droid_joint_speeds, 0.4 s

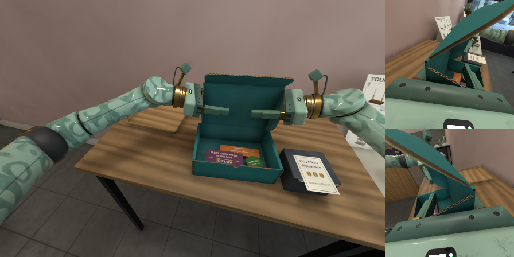R joints 80 36 -60 74 -62 66 -92, 637 -74 188, 10 97 -21, 99 -9 6, 65. L joints 77 38 -62 91 -72 41 -65, 622 30 190, 28 -94 -21, -96 -27 -7, 65. Torso joints 216. Base. Head 14 42. Camera 202 20 456, 72 18 -67, 24 -97 0

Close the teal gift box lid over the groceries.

[-0.01, 0.01, -0.01, 0.08, -0.01, -0.09, 0.10, 0.44, -0.01, 0.00, 0.04, -0.04, 0.05, 0.09, -0.13, 0.44, 0.000, 0.000, 0.000, 0.000, 0.00, 0.00]
